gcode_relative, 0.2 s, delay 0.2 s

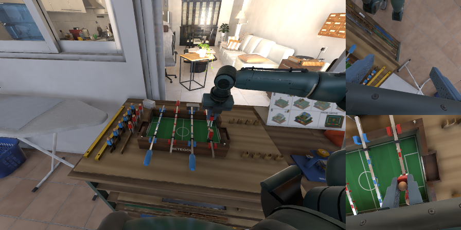R 453 -360 131, 22 -12 -97, -48 -88 0, 16. L 266 232 394, 0 0 -100, 0 100 0, 110. Base. Head -22 38. Camera 109 -32 484, 73 -30 -61, -37 -93 0

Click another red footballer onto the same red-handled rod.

T1 G91 G1 X-0.6 Y-0.4 Z-17.8 A0.0 B0.0 C0.0 S0.0
